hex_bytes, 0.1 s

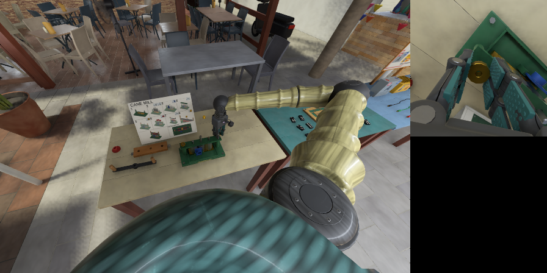R 83 680 578, 0 100 0, -77 1 -64, 27. Base. Head -33 51. Camera 843, 0 78 63, 100 0 0

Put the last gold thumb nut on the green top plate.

800800800800800800FFF800800800800800
